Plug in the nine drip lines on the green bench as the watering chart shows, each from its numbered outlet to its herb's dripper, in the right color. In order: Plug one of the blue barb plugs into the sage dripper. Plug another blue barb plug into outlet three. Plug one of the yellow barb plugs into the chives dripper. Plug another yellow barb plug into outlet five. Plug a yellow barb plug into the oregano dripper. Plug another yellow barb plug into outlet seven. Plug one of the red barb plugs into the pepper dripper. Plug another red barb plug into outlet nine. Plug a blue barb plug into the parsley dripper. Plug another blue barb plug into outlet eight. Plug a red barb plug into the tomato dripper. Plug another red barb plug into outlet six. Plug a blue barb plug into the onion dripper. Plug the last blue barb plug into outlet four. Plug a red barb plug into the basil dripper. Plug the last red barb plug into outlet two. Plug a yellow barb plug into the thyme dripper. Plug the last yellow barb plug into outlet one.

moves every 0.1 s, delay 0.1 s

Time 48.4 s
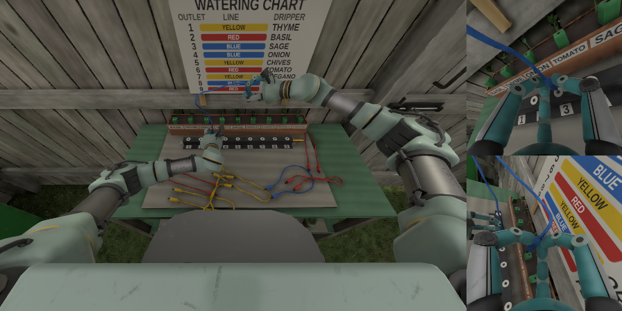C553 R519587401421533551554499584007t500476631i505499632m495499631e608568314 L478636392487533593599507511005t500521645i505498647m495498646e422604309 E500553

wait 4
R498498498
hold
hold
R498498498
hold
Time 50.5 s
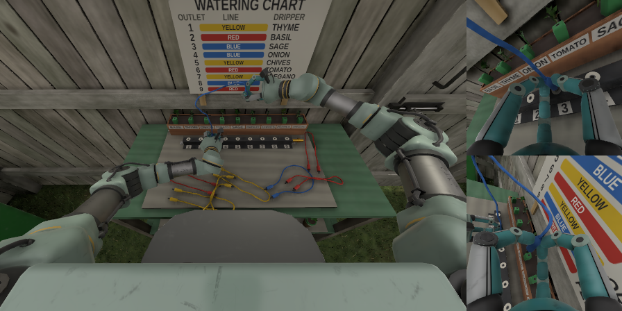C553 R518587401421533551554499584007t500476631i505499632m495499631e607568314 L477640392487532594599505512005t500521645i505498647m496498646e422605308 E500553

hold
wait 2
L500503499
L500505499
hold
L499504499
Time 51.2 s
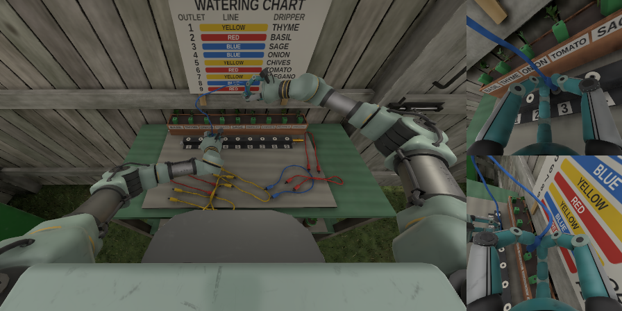C553 R518587402421533551554499584007t500476631i505499632m495499631e607568314 L477641392487532594599505512005t500521645i505498647m496498646e422606308 E500553

hold
hold
hold
hold
L499501499
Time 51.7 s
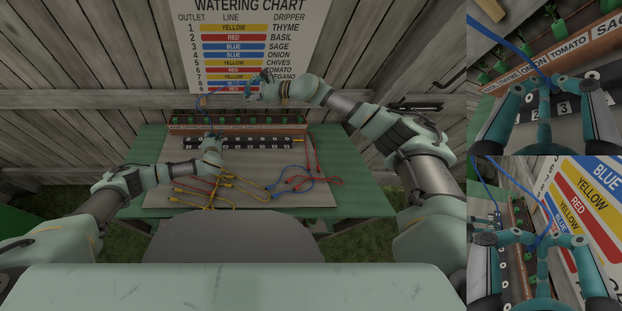C553 R518587402421533551554499584007t500476631i505499632m495499631e607568314 L477641392487532594599505512005t500521645i505498647m496498646e422606308 E500553

L499500499
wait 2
Lt500485492i470516474m528516474
Lt500519500i502498500m499499499
Lt500519499
Lt500519498
Lt500507500
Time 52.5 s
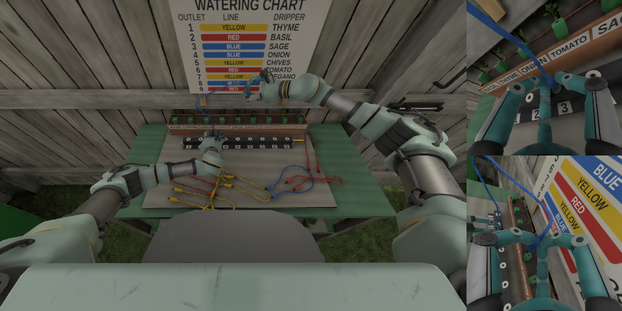C553 R518587401421533551554499584007t500476631i505499632m495499631e607568314 L477642392487532594599505512015t500533645i507498647m494498646e422606308 E500553

Lt500497502
Lt500493503
Lt500494502
hold
hold
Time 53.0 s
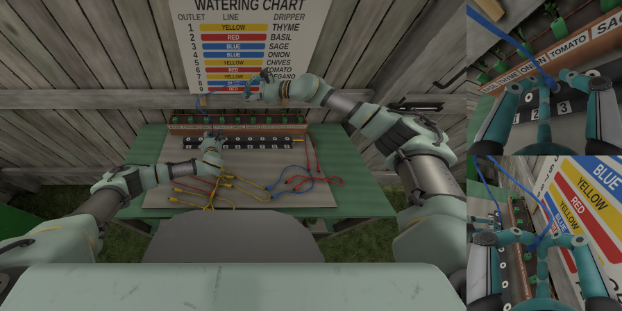C553 R518587401421533551554499584007t500476631i505499632m495499631e607568314 L477642392487532594599505512018t500535646i508496647m494497646e422606308 E500553

L500498499
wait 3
L499497498496499498500
L498497498491496497500
L498495498482492493500
L499494498474488490500
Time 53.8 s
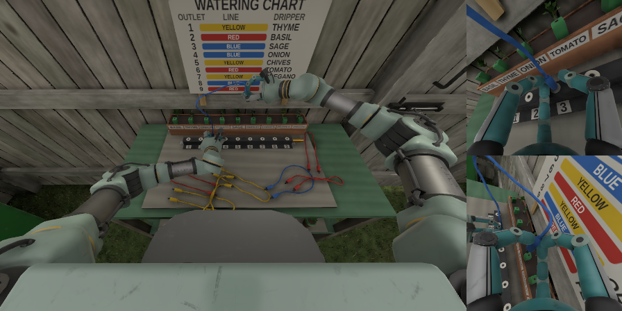C553 R518587401421533551554499584007t500476631i505499632m495499631e607568314 L477641392487535593599505513018t500534646i508496647m494497646e422605308 E500553

L500493499467486488500
L501493500464485487500
L502493501463485487500
L503494501464485487500
L504495500469487488500
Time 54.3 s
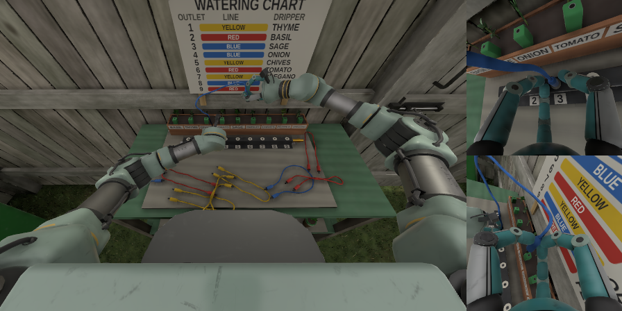C553 R518587401421533551554499584007t500476631i505499632m495499631e607568314 L476641391479570568596500529017t500534646i508496647m494497646e429601313 E500553

L504496500475490490500
L503497499484494493500
L502497499
hold
hold
